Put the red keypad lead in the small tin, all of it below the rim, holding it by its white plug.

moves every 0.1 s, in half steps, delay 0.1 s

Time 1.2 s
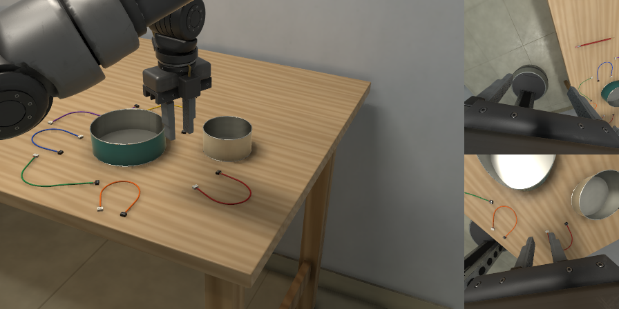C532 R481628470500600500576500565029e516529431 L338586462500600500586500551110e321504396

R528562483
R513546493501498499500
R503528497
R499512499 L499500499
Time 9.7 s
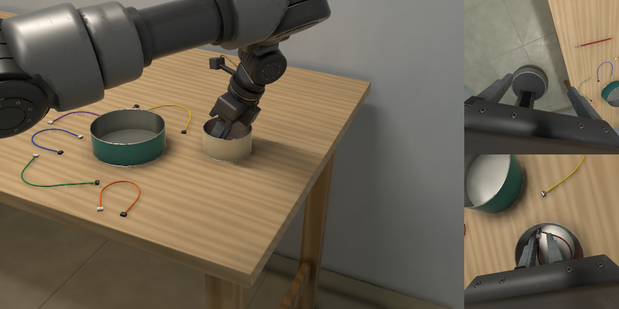C532 R495650504460591514548508587021e520554438 L338587462500600500586500551110e321504396

R506478497
R510462496
R510450496
R508440494
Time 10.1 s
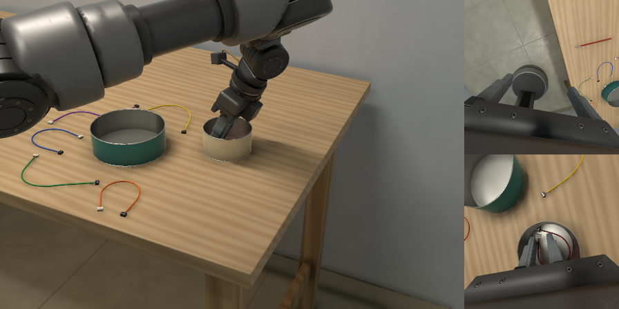C532 R496646503460591514548508587021e520551437 L338587462500600500586500551110e321504396

R506428492
R501420484497500492519
R494420475491500477500
R489426466489498469533e480430494
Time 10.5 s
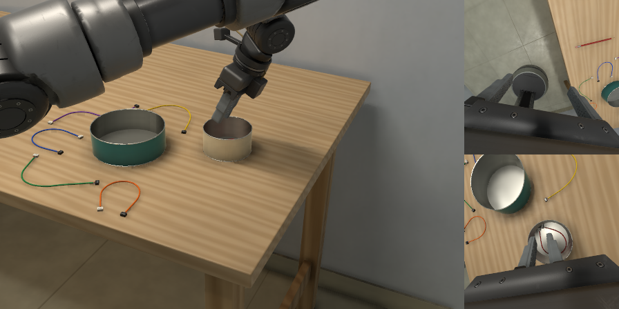C532 R497632502462592513548507587021e520542432 L338587462500600500586500551110e321504396

R487430465489498469500
R490442470490500473518
R494458477493500482500
R497476486494500489500
